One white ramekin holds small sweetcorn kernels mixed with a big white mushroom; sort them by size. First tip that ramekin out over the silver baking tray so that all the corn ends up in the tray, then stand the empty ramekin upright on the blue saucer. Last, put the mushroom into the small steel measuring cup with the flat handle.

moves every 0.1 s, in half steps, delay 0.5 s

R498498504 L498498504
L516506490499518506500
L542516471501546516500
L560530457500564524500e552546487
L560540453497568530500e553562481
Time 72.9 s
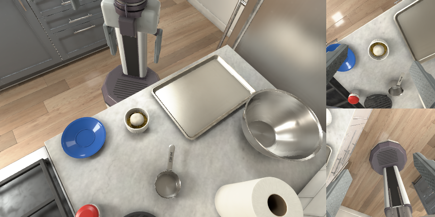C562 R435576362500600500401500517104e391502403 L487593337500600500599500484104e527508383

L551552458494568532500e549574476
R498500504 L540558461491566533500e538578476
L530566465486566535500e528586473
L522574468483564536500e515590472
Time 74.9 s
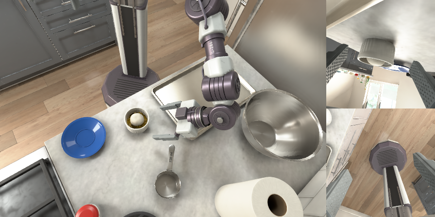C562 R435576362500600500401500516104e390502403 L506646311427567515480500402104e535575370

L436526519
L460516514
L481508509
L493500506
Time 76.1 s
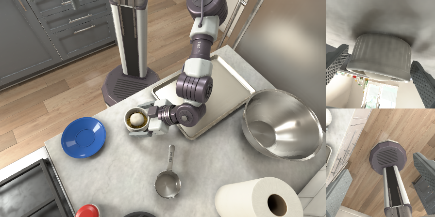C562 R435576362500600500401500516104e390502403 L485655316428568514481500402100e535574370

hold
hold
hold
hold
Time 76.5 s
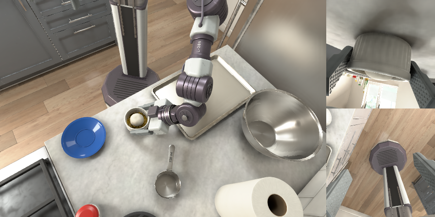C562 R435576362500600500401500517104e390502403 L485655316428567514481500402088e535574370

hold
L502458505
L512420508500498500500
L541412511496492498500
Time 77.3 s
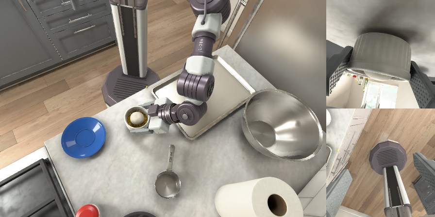C562 R435576362500600500401500516104e390502403 L486650316428568514481500402088e536572370

L603474522485484480500
L598484522485484475500
L596492521484484473500
L594502520485484471500
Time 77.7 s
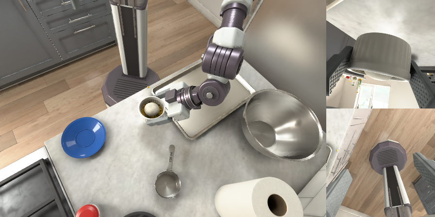C562 R436576362500600500401500516104e390502403 L501638319431572504490496401088e554559378

L591508518485486471500
L585514518485486471500
L583518517484486468500e530518540
L580522518486486469500
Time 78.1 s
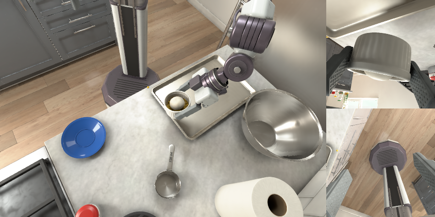C562 R435576362500600500401500517104e390502403 L523634323444582488501486401088e570552391

L572522516488488470500
L544514510491494481500
L515504505497498492500
hold
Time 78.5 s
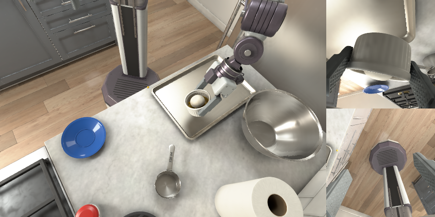C562 R436576362500600500401500516104e390502403 L542637326464589473507474404088e579551402

hold
hold
hold
hold
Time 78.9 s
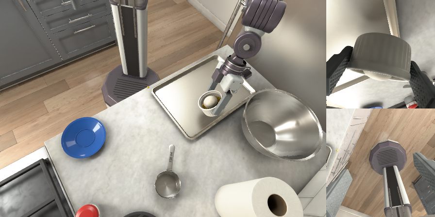C562 R436576362500600500401500516104e390502403 L554641328481592465508466406088e584554409

L497494507
L495492506
hold
hold
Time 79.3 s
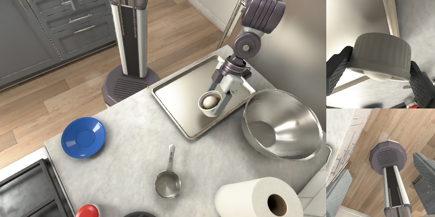C562 R435576362500600500401500517104e390502403 L554641328482592465508466406088e584554409

hold
hold
hold
hold
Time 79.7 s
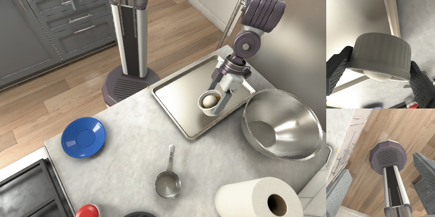C562 R435576362500600500401500516104e390502403 L554641328481592465508466406088e584554410

L498496504
hold
hold
hold
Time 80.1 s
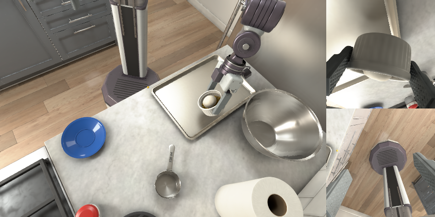C562 R435576362500600500401500517104e390502403 L554641328481592465508466406088e584554410

hold
hold
L498498499497510488500
L498500495494520475500
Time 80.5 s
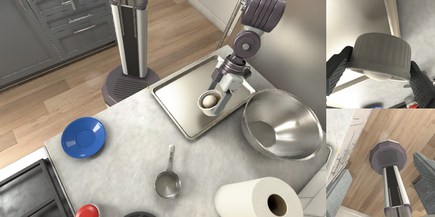C562 R435576362500600500401500516104e390502403 L554641328481592465508466406088e584554410

L494498493492524470500
L492496494494524471500
L492494498495524469500
L491496500493524468500
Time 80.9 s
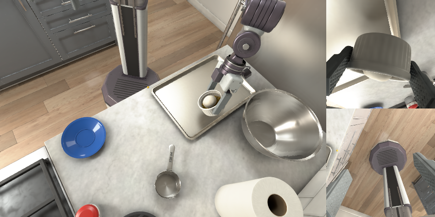C562 R435576362500600500401500516104e390502403 L554641328481592465508466406088e584554410

L491496500490522469500
L490496502490522469500
L490496502490522469500
L488498503490522469500
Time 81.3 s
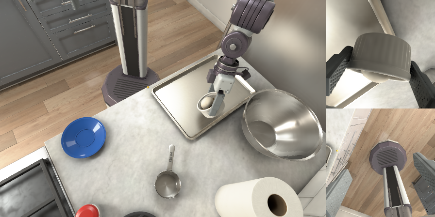C562 R435576362500600500401500517104e390502403 L553641326495593463484462409088e581552406

L489498504488520470500
L487498505488520470500e488514483
L488498507486520469500e492526485
L488498507486520469500e488520483
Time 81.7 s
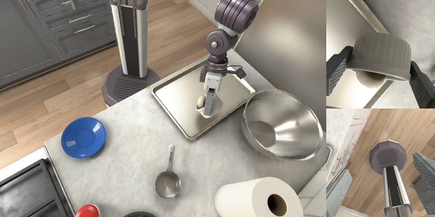C562 R435576362500600500401500516104e390502403 L551641326509590457461463416088e579551402

L488496507484520468500
L486494507483520470500
L487494509483518470500
L489490510480518471500e493528490
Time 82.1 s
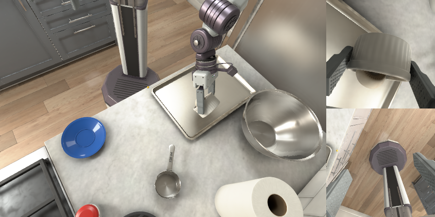C562 R435576362500600500401500517104e390502403 L549641326521582447441468426088e577552399

L490488511479516470500e494534495
L490486513478516472500e495522496
L486484511479514475500e483494483
L488486512480512477500e463468461
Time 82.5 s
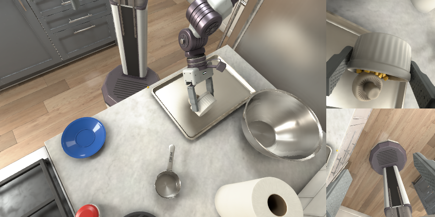C562 R435576362500600500401500516104e390502403 L548641327529572436427474437088e574556395

L492480512480512477500e442464444
L494478513476514476500e443496447
L491478514474514475500e467534471
L492482516472512476500e487558490
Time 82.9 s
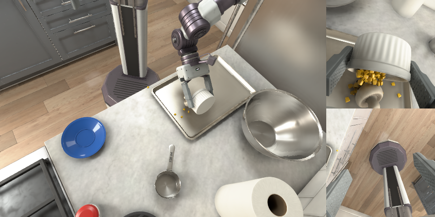C562 R436576362500600500401500516104e390502403 L545640329534553422414484452088e573561394

L495484515475510482500e494552495
hold
L496494505495502497500
L495496502
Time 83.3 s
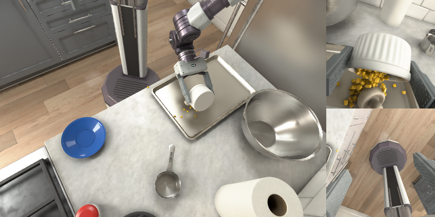C562 R435576362500600500401500517104e390502403 L544636331533534412408492463088e564556385

hold
hold
hold
L501496503
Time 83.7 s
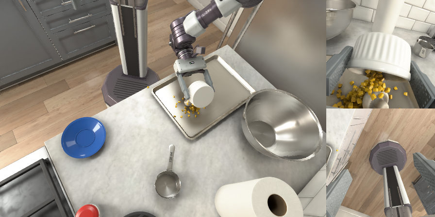C562 R436576362500600500401500516104e391502403 L544635333530519407405497468088e563565385

hold
L499496502
hold
hold
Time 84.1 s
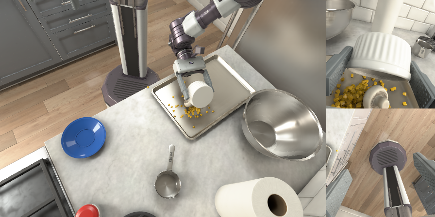C562 R435576362500600500401500517104e390502403 L543635333530519407405497469088e563566384

hold
hold
hold
hold
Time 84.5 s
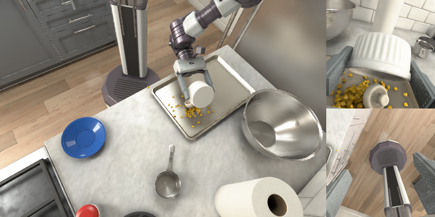C562 R436576362500600500401500516104e390502403 L543634333530519407405497469088e563566384

hold
hold
hold
hold
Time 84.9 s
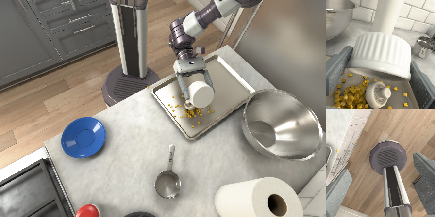C562 R435576362500600500401500517104e390502403 L543634333530519407405497469088e563566384

hold
hold
hold
hold
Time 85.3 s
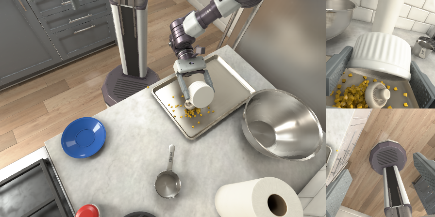C562 R435576362500600500401500516104e390502403 L543634333530519407405497469088e563566384

hold
hold
hold
hold
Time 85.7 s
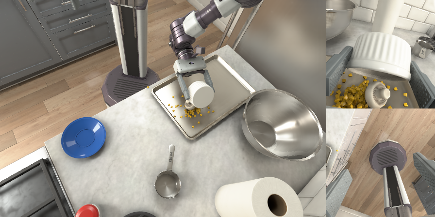C562 R435576362500600500401500516104e390502403 L543634333530519407405497469088e563566384

hold
hold
hold
hold
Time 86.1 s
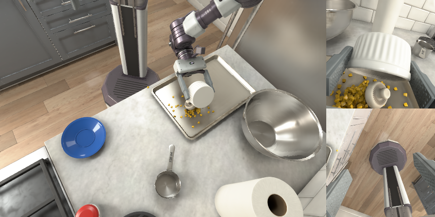C562 R435576362500600500401500516104e390502403 L543634333530519407405497469088e563566384

hold
L465482486510498520500e510484507
L433466473520498542500e523472517
L429466473521498545500e521474516
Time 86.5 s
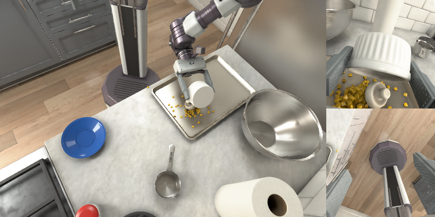C562 R435576362500600500401500516104e390502403 L543634333530519407405497469088e563566384

L443482484514498535500e509488509
L449492487512496532500e513510510
L450494485510496531500e512542512
L442494482511494538500e496556500
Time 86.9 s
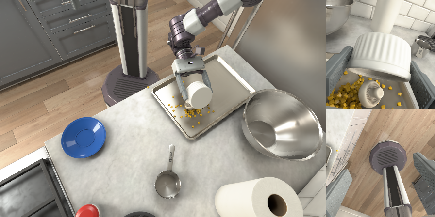C562 R436576362500600500401500516104e390502403 L539633330529526408406489467088e564565385

L425496476515488553500e475538482
L409496468516482565500
L397496465516478569500
L398498468513476570500
